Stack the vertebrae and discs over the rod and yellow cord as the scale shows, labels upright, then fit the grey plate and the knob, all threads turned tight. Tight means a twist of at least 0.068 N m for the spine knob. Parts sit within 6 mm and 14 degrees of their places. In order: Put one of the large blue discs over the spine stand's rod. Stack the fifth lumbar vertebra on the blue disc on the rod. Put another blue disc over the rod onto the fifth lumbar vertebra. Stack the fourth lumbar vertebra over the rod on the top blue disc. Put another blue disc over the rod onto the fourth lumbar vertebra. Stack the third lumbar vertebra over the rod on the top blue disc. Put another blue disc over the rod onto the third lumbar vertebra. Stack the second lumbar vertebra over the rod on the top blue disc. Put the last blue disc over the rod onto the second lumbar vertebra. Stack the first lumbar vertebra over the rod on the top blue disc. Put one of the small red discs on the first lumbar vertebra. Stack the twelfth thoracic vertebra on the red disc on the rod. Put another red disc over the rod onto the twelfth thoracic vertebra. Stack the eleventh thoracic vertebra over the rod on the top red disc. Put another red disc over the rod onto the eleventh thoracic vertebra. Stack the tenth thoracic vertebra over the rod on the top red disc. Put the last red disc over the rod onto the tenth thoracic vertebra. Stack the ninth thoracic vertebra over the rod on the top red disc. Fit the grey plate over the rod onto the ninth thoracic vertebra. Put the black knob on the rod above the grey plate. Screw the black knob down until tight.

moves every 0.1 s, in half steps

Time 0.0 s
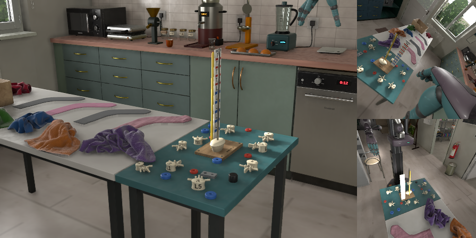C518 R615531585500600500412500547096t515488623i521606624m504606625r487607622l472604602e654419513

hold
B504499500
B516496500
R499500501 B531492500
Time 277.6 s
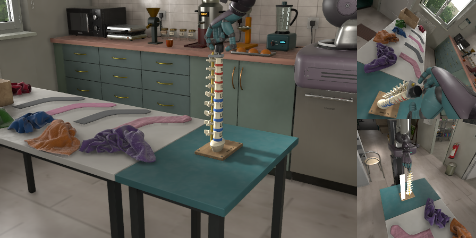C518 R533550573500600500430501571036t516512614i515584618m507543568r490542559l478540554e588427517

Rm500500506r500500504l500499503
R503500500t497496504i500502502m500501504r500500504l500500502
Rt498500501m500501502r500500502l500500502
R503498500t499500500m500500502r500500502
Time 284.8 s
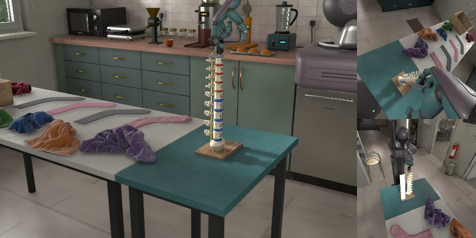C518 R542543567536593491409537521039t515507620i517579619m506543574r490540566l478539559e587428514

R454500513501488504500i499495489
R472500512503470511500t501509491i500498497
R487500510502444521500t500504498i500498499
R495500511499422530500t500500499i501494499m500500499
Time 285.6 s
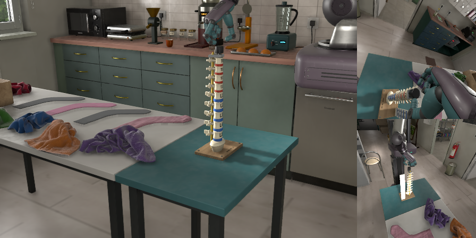C518 R533546571509599504415510448020t516522606i517571608m506543574r490540566l479539559e580431528

R495532511483398526500t500501500i499500500m500500501r500500501
R499534507489416514500
R501526501494442506500t501504500i500496501
R504514499499468501500t501504500
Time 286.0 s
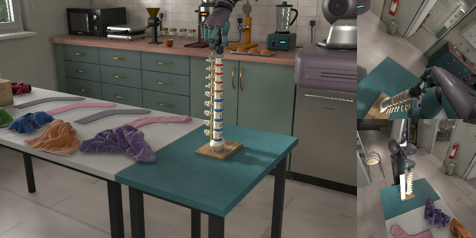C518 R532551573500600500445500417019t517523606i517570607m506543575r490540566l479539559e572439541

Rt501504500
Rt500503500i500495500
R503500500i500500499
Rt499498500i500499499
Rt500500499i501496498m500500499r500500499
Rt500504498i501493497m500500497r500500497l500500497
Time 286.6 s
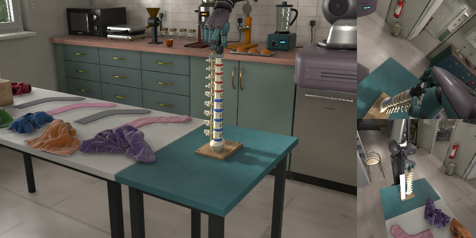C518 R532551572500600500449500414014t517526606i517566608m507543575r490540566l479539559e571439542

Rt501506498i502491497
Rm500500497r500500497
Rt501506498i502492497m500500497r500500497l501501498
Ri501492497m500500497l501501498
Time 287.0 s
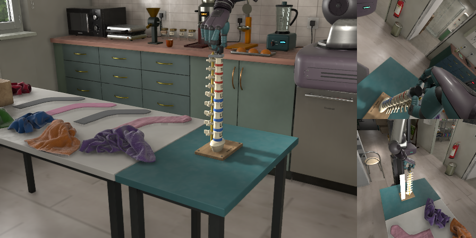C518 R532551572500600500449500414011t517528606i518565608m507544571r490540563l479540556e571439541

Rm500500497r500500497l501501498
Rm500500497r500500497l500500498
hold
Rm500500497r500501497l500500498
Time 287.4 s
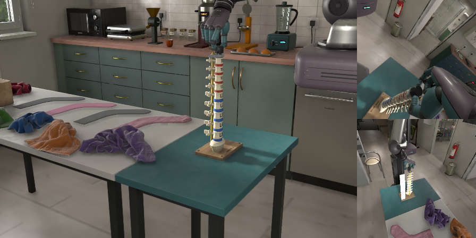C518 R532551572500600500449500414011t517528606i518565608m507544567r490540560l479540554e571439541

R503500500500502500500t501507497i502490495m500500497l500501498
R503500500500514500500t501509496i502488494m500500497
R503500500500532500500i502487494m500501498r500501499l500501499
R503500500499556501500l500501499
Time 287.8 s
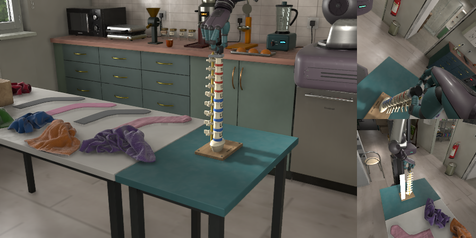C518 R532551572500600500446500416011t517528606i518565608m507544564r490541557l478541552e572439541

R503500503499576501500m500501499r500501499
R503500503500588500500
R503500503501592501500e533472454
R504500501501594501500r499501499
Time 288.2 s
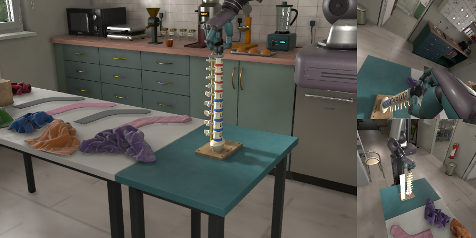C518 R532551573500600500413500450012t518528606i517565608m507545563r490542556l478542551e577435536

R504500501501596501500
R504500501500596500500
R504500501500594500500
R504500501500594500500
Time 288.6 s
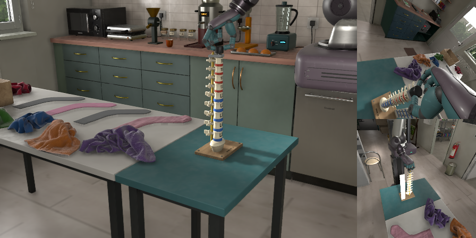C518 R532551573500600500400500503012t518528606i517565608m507545563r489543556l478542551e583430527

R504500501500594500500
R504500501500588500500
R504500501500582500500e511492460
R504500501500572500500
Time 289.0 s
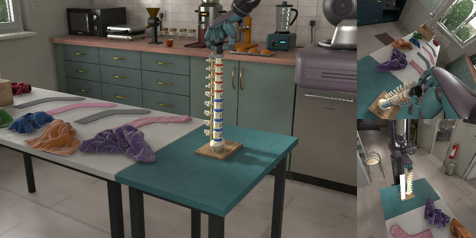C518 R533551573499600500414499551012t518528606i517565608m507545563r489543556l478542551e588428521

R504500501500564500500
R504500501500556500500
R504500501500554500500
R504500501500558500500
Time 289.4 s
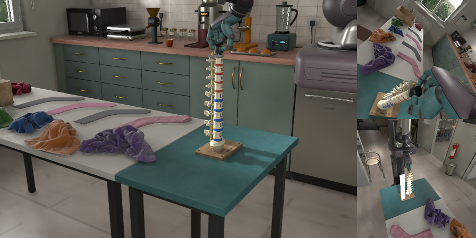C518 R533551573499600500434500575012t518528606i517565608m507545563r489543556l478542551e583429512

R506500500500568500500
R506500500501578499500t498510496e439528419
R506500500501586499500e451526441
R506500500503592500500e460520472
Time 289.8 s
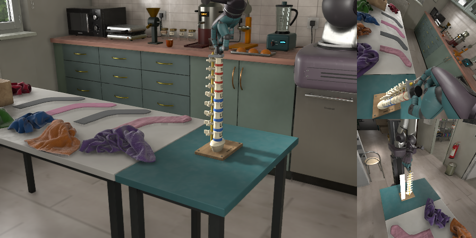C518 R533551572500600499473501596011t517528606i517565608m507545563r489543556l478542551e574432499

R506500500503594500500e465516499
R507500501503596500500e465512522
R506500500501596499500e461512537
R506500500500596500500e460514547
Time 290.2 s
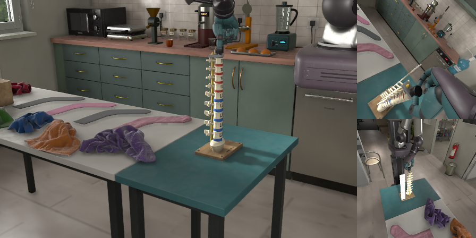C518 R533551572500600500526500597011t517528606i518565608m507545563r489543556l478542551e569434500

R506500500500596500500e458516557
R506500500500596500500e460518564
R506500500500596500500e463520573
R506500500500596500500e467522580
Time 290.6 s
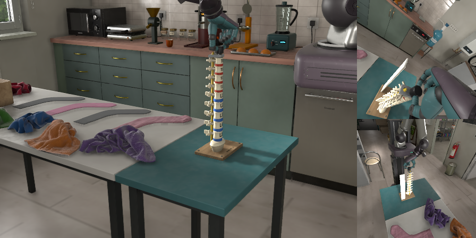C518 R533551572500600500567500574011t517528606i518564608m507545563r489543556l478542551e562437510

R506500500500596500500e473524585
R506502500500596500500e480524592
R506502500500596500500e496522613
R506502500500596500500e516522636
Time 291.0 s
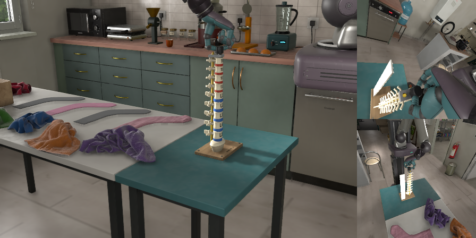C518 R533551572500600500598500522011t517528606i518564608m507545563r489543556l478542551e559441524

R506502500500596500500e538526654
R504502501500588500500e550530646
R504500501500572500500e551530622
R504500501500552500500e541524587
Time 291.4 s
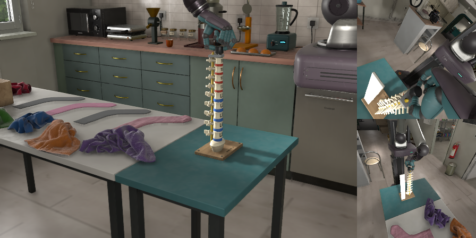C518 R532551572501600500596499473012t516528607i518564608m507545563r489543556l478542551e566444546

R506500500500530500500
hold
hold
hold
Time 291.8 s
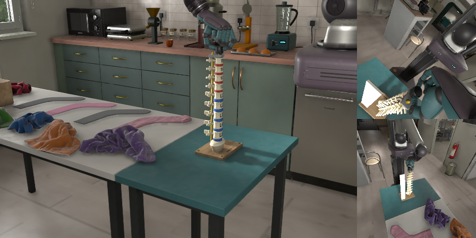C518 R532551572501600500592499461012t516528607i518564608m507545563r489543556l478542551e569446552

hold
R501498499
hold
hold
Rt501511494
